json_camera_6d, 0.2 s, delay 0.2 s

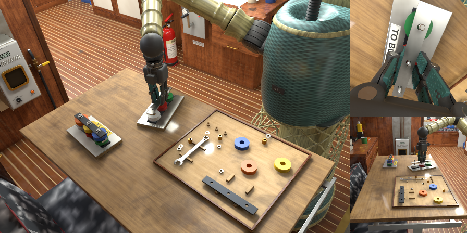R -63 -78 1227, 9 76 64, 92 19 -35, 26. Camera 1653, -9 -76 -64
{"arm": {"position": [-0.063, -0.078, 1.227], "rotation": [0.391, -0.621, 0.679, 0.917, 0.194, -0.350], "gripper": 0.026}}

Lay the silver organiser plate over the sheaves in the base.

{"arm": {"position": [-0.062, -0.071, 1.232], "rotation": [0.391, -0.621, 0.680, 0.917, 0.194, -0.350], "gripper": 0.018}}
